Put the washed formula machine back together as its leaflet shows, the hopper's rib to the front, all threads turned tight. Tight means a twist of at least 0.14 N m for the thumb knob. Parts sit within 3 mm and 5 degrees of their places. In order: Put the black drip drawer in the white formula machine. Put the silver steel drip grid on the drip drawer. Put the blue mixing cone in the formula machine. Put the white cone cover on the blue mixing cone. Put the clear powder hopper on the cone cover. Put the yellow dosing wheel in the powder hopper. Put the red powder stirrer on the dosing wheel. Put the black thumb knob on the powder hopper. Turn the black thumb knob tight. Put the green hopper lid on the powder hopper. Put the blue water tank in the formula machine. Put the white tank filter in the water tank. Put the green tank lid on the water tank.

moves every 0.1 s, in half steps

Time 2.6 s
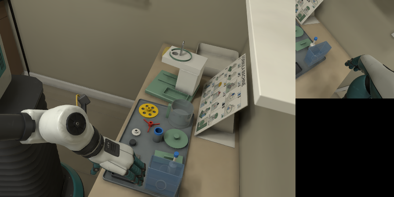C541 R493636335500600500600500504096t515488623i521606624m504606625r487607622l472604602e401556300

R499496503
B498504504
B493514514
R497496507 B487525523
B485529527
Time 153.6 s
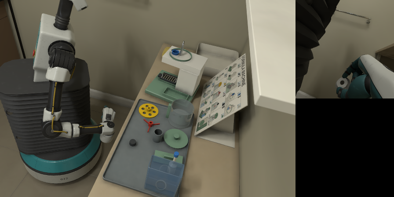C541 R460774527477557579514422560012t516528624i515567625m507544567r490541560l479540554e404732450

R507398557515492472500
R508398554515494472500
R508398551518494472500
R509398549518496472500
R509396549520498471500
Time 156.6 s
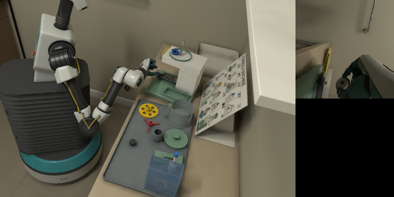C541 R533688523585538536472475593012t515528624i515567625m507544567r490541560l479540554e450725450

R514524439478528495500
R508522448481524496500
R504518457483520496500
R500516469487516499500
R499516479492512498500
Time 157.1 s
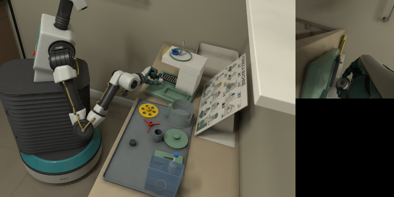C541 R536695509591539512491491599012t515528624i515567625m507544567r490541560l479540554e445724444

R498508489494506499500
hold
hold
hold
hold
Rt502505499i500496499m500500501r500500501
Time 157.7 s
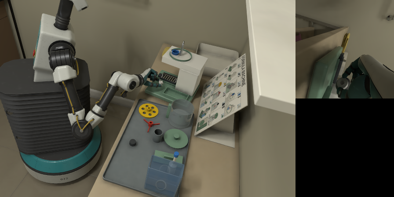C541 R536696507592539509493493600012t515528624i515567625m507544567r490541560l479540554e443725444

R498496504
hold
hold
hold
R498500501
R498504501
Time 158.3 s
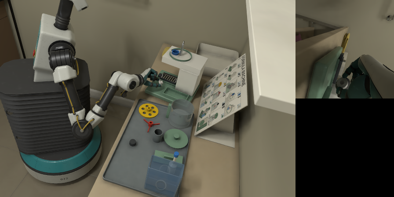C541 R536696508592539509493493600012t516528624i515567625m507543568r490541561l479540555e443725445

R497506499
R497508499
R498508501
R497508502
R497508502t499504499
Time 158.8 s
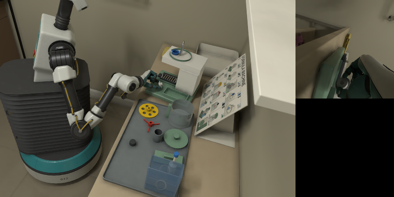C541 R536699507592539509493493600012t516528624i515567625m507543568r490541561l479540555e441726444

R498508501
R498508501
R495506503
R492504503
R492502503
